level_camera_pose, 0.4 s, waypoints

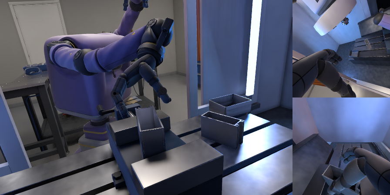R -18 131 342, 24 74 -63, -96 12 -24, 74, tips 17 -5 106, 26 85 107, 7 85 107. L -37 -124 910, 0 100 0, -93 0 38, 83, tips 17 11 104, 26 -92 107, 7 -92 107. Camera 336, -4 33 94, 99 11 0
R495533336524574437404512476074t500500500i500500500m500500500 L491469477500600500407500538083t500500500i500500500m500500500

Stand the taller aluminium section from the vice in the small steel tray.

R496544337526573437404513475060t500507499i500492500m500492500
